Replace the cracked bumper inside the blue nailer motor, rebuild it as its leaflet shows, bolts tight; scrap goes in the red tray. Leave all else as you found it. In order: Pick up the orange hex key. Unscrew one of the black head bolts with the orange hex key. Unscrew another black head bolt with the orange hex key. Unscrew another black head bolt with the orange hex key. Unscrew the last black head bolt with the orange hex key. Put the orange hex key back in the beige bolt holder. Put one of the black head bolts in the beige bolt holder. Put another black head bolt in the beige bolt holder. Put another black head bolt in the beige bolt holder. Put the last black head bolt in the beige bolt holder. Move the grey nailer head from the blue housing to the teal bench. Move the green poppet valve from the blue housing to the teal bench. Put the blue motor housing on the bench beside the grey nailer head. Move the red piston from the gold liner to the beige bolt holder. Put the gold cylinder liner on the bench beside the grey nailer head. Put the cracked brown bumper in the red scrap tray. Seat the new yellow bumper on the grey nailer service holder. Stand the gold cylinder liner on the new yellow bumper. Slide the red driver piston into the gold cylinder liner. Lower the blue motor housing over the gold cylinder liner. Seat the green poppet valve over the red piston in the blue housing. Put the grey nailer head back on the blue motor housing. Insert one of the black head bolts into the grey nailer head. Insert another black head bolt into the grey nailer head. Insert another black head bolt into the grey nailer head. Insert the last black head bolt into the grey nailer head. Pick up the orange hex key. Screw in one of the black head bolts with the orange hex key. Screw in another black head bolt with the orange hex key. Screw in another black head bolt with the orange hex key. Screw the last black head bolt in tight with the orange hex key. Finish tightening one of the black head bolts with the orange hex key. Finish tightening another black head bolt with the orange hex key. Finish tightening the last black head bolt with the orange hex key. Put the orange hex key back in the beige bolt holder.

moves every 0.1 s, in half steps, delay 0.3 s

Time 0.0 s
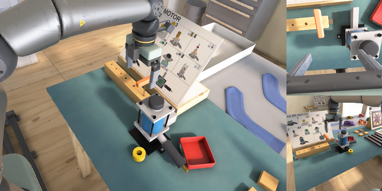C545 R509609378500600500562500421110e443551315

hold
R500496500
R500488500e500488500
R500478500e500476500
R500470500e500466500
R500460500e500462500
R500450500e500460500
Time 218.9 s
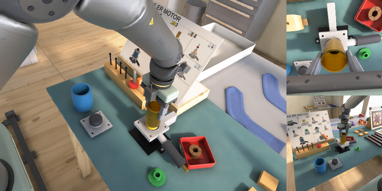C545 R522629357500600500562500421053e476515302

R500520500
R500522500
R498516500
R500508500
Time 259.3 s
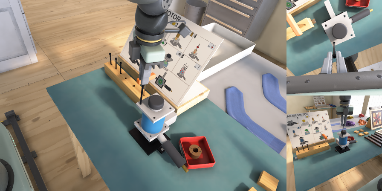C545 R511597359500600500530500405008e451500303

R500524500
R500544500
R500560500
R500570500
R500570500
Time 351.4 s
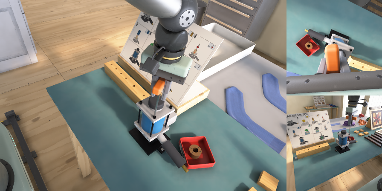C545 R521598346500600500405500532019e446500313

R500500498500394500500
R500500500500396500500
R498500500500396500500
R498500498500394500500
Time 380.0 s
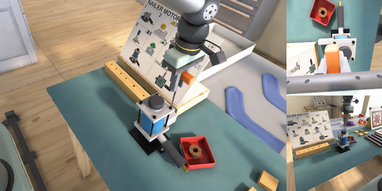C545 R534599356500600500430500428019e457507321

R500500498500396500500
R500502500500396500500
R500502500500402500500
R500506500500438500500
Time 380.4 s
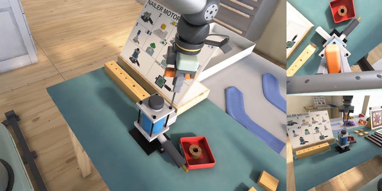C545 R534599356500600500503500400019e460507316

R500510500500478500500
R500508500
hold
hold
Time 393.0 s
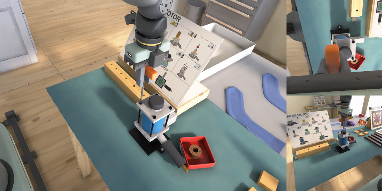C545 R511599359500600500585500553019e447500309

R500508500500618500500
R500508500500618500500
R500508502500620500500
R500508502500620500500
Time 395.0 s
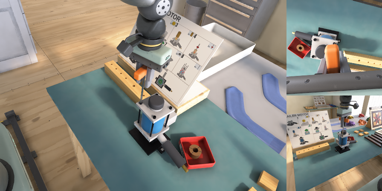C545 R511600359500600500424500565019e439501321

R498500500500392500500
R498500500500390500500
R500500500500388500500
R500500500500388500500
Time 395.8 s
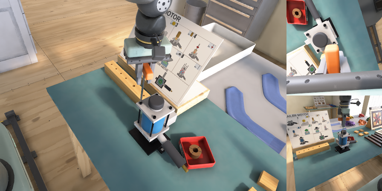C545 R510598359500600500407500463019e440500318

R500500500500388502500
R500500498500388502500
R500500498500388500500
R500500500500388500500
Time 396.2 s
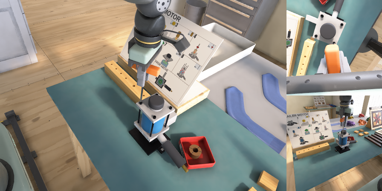C545 R510598359500600500467500406019e442499315

R500500500500388500500
R502500500500388500500
R502500500500388500500
R500502500500388500500
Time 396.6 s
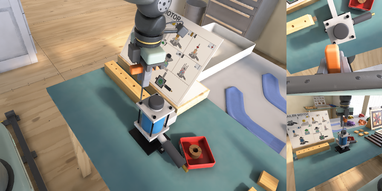C545 R510598359500600500549500413019e443499313

R500502498500388500500
R502500500500388500500
R502500502500388500500
R500500500500388500500
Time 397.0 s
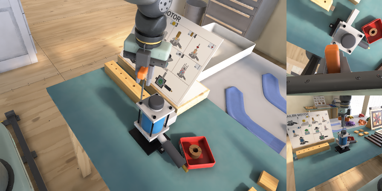C545 R510598359500600500598500479019e445499311

R500500500500388500500
R500500502500388500500
R500500502500388500500
R500500500500396500500
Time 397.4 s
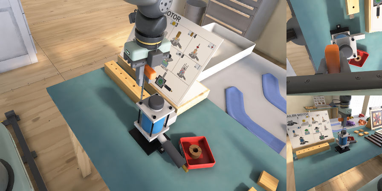C545 R511598359500600500580500560019e446500309

R500504500500434500500
R500510500
hold
hold
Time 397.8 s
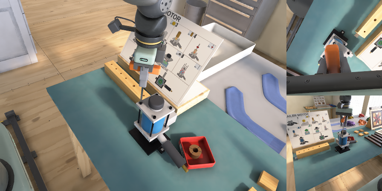C545 R511598359501600500510500600019e448500307

R502508500500548502500
R502508500500594502500
R500506500500612500500
R498502500500614498500
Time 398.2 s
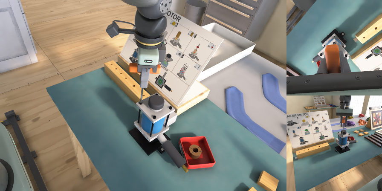C545 R511599359501600500499500600019e448500307

R500502500500614500500
R500502500500612500500
R500502500500612500500
R498502500500614500500
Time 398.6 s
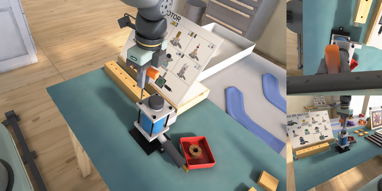C545 R511600359500600500569500572019e447500309

R500502500500614500500
R498502500500612500500
R500502500500612500500
R500502502500614500500
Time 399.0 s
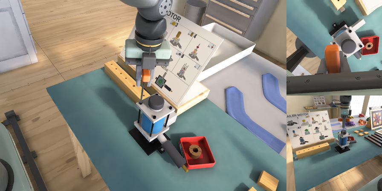C545 R511600359500600500600500495019e446500311

R500502502500614500500
R500502502500612500500
R500502502500612500500
R500502502500612500500
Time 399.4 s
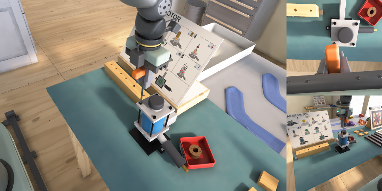C545 R510600359500600500562500422019e444500313

R500502502500612500500
R500502502500612500500
R500502502500612500500
R502502500500612500500
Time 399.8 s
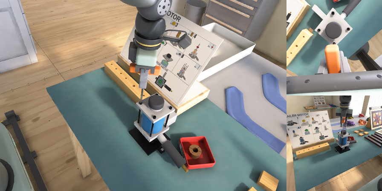C545 R510600359500600500482500402019e443500315

R502502500500612500500
R502502500500612500500
R500502500500612498500
R500502500500612498500
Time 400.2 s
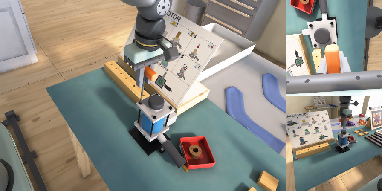C545 R510600359500600500414500449019e441500318

R502502500500612500500
R502502500500604500500
R502494500500564500500
R500488500500514500500
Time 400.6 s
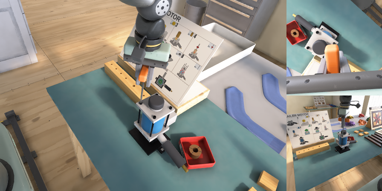C545 R511600359500600500405500531019e439500320

R500490502500454500500
R498496502500408500500
R498500500500388500500
R498500500500384500500
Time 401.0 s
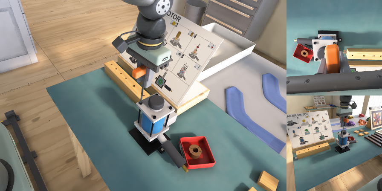C545 R511599359500600500430500571019e438501322

R498500500500384500500
R500500500500384500500
R500500500500384500500
R500500498500384500500
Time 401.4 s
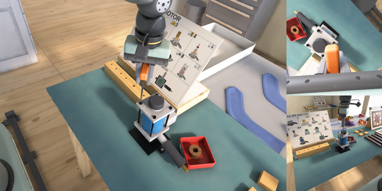C545 R510598359500600500400500501019e440500319

R498500498500384500500
R498500498500382500500
R500500500500382502500
R500500500500384502500
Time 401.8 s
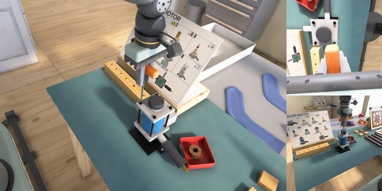C545 R510598359500600500435500424019e441500316

R502500500500384500500
R500500498500384500500
R500500498500384500500
R502500498500384500500
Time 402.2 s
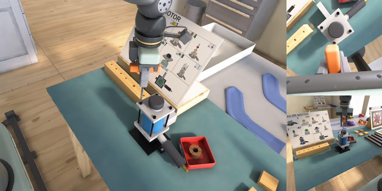C545 R510598359499600500518500402019e443500314

R502500500500384500500
R502500500500384500500
R500500500500382500500
R500500500500382500500
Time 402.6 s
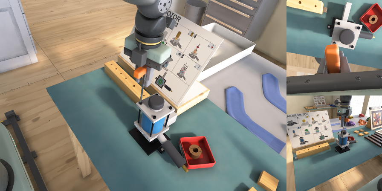C545 R510598359500600500588500452019e444499312

R500502500500384500500
R502500500500384500500
R502500502500384500500
R500500502500392500500
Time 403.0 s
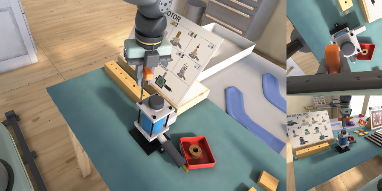C545 R510598359500600500593500538019e446500310

R500506500500432500500
R500510500502476500500
hold
hold
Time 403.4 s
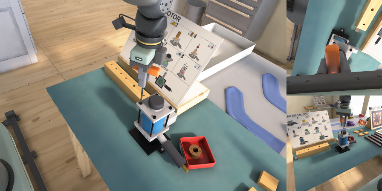C545 R511599359500600500532500595019e448500308

hold
R500502500500550500500
R500502500500598500500
R500502500500616500500
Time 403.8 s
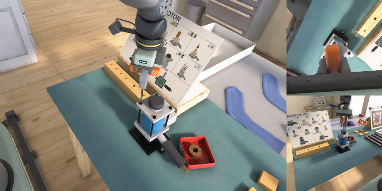C545 R511600359500600500522500598019e448500307

R500502500500618500500
R500502500500618500500
R500502500500618500500
R500502500500618500500
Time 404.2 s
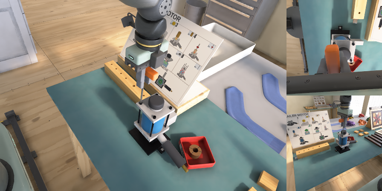C545 R511600359500600500579500562019e447500309

R500502500500620500500
R498502502500620500500
R498502502500618500500
R500502502500618500500
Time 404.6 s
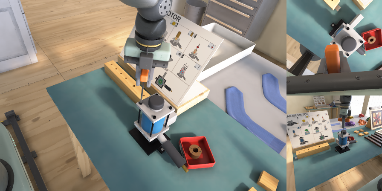C545 R511600359500600500598500479019e446500311

R500502502500618500500
R500502502502618500500
R500502502502618498500
R500502502500618500500
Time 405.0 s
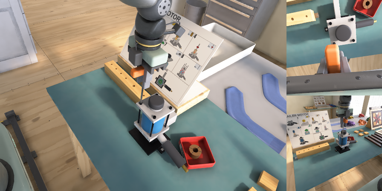C545 R510600359500600499545500411019e444500314

R502502502500616500500
R502502502500616500500
R500502502500618498500
R502502500500618498500
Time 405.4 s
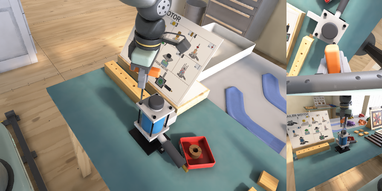C545 R510600359500600500459500409019e442500316

R502502500502616500500
R502502500500616500500
R502502502500616500500
R502502500500616500500
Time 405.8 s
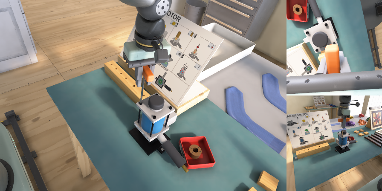C545 R510600359500600500403500475019e441500319

R502502500500608500500e487504520
R500494500500568498500
R500488502500516498500
R500490500500454500500
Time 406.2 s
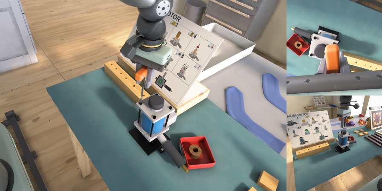C545 R511600359499600501418499558019e439501322

R500496500500406500500
R498500500500386500500
R498500500500384500500
R498500500500384500500
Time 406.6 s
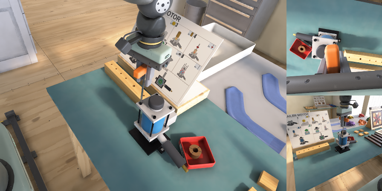C545 R511599359500600500415500553019e438501322

R498500500500384500500
R498500500500384500500
R500500500500384502500
R500500498500384500500
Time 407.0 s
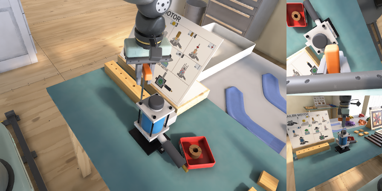C545 R510598359500600500405500468019e439500319

R500500498500384500500
R500500498500384500500
R500500500500382500500
R500500500500382500500
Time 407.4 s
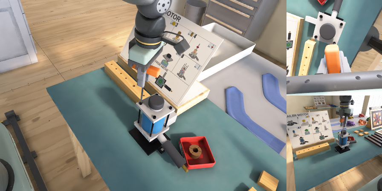C545 R510599359500600500464500407019e441500316

R500500498500384500500
R502500498500384500500
R500500500500384500500
R500500500500384500500
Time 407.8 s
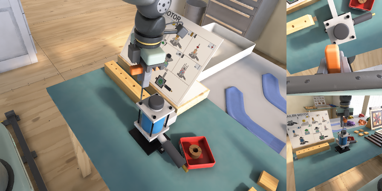C545 R510599359500600500550500413019e443500314

R502500500500384500500
R502500500500384500500
R500500500500384500500
R500500500500384500500
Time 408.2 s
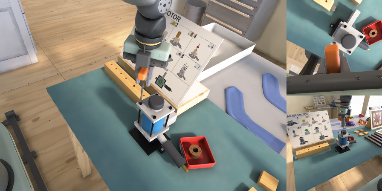C545 R510599359500600500599500483019e444500312

R502502500500384500500
R502500500500382500500
R500500500500390500500
R500506500502432500500
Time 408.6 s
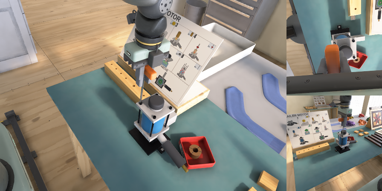C545 R511599359500600500576500565019e446500310

R500510500
R500506500500498500500
hold
hold
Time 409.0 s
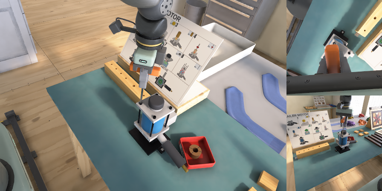C545 R511600359500600500522500598019e448500308

R500502500500550500500
R500502500500598500500
R500502500500616500500
R500502500500620500500
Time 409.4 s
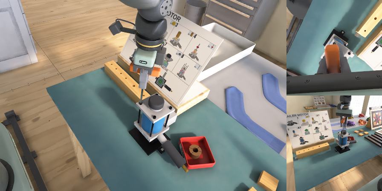C545 R511600359500600500527500596019e448500308

R500502500500620500500
R500502500500618500500
R500502500500618500500
R498502500500618500500
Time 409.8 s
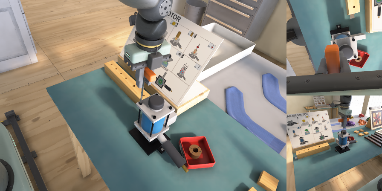C545 R511600359500600500591500541019e446500310

R498502502500618500500
R500502502500618500500
R500502502500618500500
R500502502500618500500
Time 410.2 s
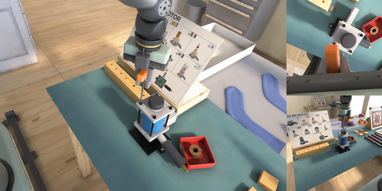C545 R510600359500600500589500455019e445500312

R500502502500618500500
R500502502500614500500
R500502500500596500500
R500502500500576500500
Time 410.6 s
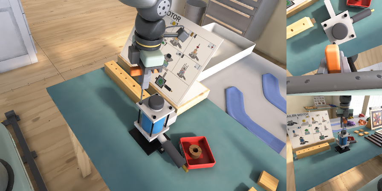C545 R510600359500600500521500402019e443500315

R500502500500568500500
R500502500500564500500
R500502500500550500500
R500502500500536500500
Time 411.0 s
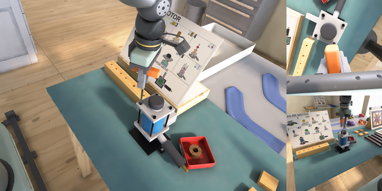C545 R510600359500600500457500410019e442500317

R502502500500528500500
R502502500500526500500
R502502500500526500500
R500502500500526500500
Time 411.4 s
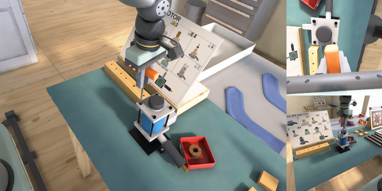C545 R510600359500600500431500428019e441500318

R500502500500526500500
R502502500500526500500
R502502500500526500500
R502502500500528500500
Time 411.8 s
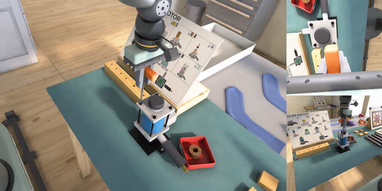C545 R510600359500600500421500439019e441500318

R500502500500528500500
R500502500500528500500
R502502500500528500500
R502502500500528500500
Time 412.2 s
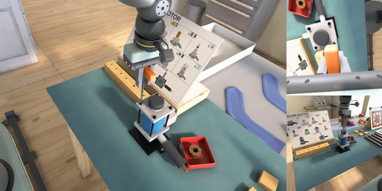C545 R510600359500600500412500452019e441500318

R502502500500528500500
R500500500500500500500
hold
hold
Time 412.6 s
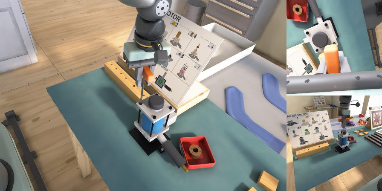C545 R510600359500600500406500466019e440500319

R500500500500502500500
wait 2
R500500500500496500500
R500500500500488500500
R500492502500486500500
